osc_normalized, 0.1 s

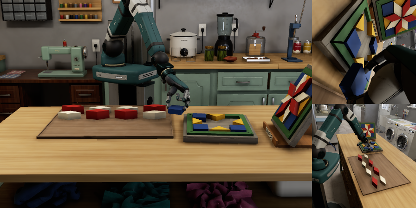R 355 560 85, 59 12 -80, -22 98 -1, 35, tips 15 12 124, 16 80 126, 6 44 69. Base. Camera 1630 1239 506, -82 -50 -27, -52 85 -1

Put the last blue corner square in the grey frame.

[-0.091, 0.156, 0.000, 0.006, 0.002, 0.056, 0.57, 0.000, 0.000, 0.000, 0.000, 0.000, 0.000, 0.000, 0.000, 0.000, 0.000, 0.000, 0.000]
